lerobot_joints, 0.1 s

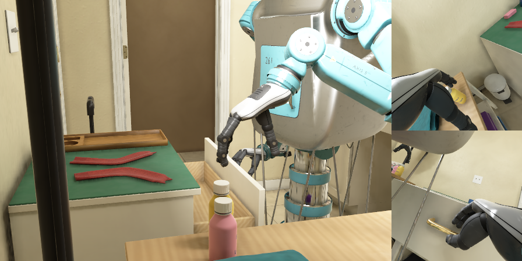R joints -46 15 -8 74 2 61 25, 111 -230 705, 63 40 -67, 76 -12 64, 28, tips 15 26 124, 21 68 125, 4 68 125. L joints 8 49 -2 136 37 -89 34, 408 311 963, 0 0 -100, -100 0 0, 96, tips 15 12 123, 21 -106 124, 4 -106 125. Torso joints 337. Base. Camera 797 955 1185, -38 -89 -23, -92 40 -1
{"right_j1.pos": -46.4, "right_j2.pos": 15.0, "right_j3.pos": -7.7, "right_j4.pos": 73.6, "right_j5.pos": 2.0, "right_j6.pos": 61.3, "right_j7.pos": 24.6, "right_grip.pos": 29, "right_thumb_x.pos": 15.2, "right_thumb_y.pos": 25.6, "right_thumb_z.pos": 124.3, "right_index_x.pos": 21.0, "right_index_y.pos": 68.0, "right_index_z.pos": 125.4, "right_middle_x.pos": 4.2, "right_middle_y.pos": 68.2, "right_middle_z.pos": 124.9, "left_j1.pos": 8.1, "left_j2.pos": 48.7, "left_j3.pos": -2.2, "left_j4.pos": 135.7, "left_j5.pos": 36.7, "left_j6.pos": -88.6, "left_j7.pos": 33.8, "left_grip.pos": 100, "left_thumb_x.pos": 15.1, "left_thumb_y.pos": 12.0, "left_thumb_z.pos": 123.1, "left_index_x.pos": 21.2, "left_index_y.pos": -105.7, "left_index_z.pos": 124.2, "left_middle_x.pos": 4.1, "left_middle_y.pos": -106.2, "left_middle_z.pos": 125.3, "t1.pos": 337.2, "forward.pos": 0.0, "left.pos": 0.0, "turn_left.pos": 0.0}

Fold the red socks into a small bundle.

{"right_j1.pos": -51.4, "right_j2.pos": 19.5, "right_j3.pos": -7.7, "right_j4.pos": 80.6, "right_j5.pos": 1.5, "right_j6.pos": 61.8, "right_j7.pos": 26.4, "right_grip.pos": 29, "right_thumb_x.pos": 14.5, "right_thumb_y.pos": 25.4, "right_thumb_z.pos": 124.3, "right_index_x.pos": 21.0, "right_index_y.pos": 67.8, "right_index_z.pos": 125.3, "right_middle_x.pos": 4.3, "right_middle_y.pos": 67.7, "right_middle_z.pos": 124.8, "left_j1.pos": 8.2, "left_j2.pos": 48.7, "left_j3.pos": -2.2, "left_j4.pos": 135.7, "left_j5.pos": 36.7, "left_j6.pos": -88.6, "left_j7.pos": 33.8, "left_grip.pos": 100, "left_thumb_x.pos": 15.1, "left_thumb_y.pos": 12.0, "left_thumb_z.pos": 123.1, "left_index_x.pos": 21.2, "left_index_y.pos": -105.7, "left_index_z.pos": 124.2, "left_middle_x.pos": 4.1, "left_middle_y.pos": -106.2, "left_middle_z.pos": 125.3, "t1.pos": 337.2, "forward.pos": 0.0, "left.pos": 0.0, "turn_left.pos": 0.0}
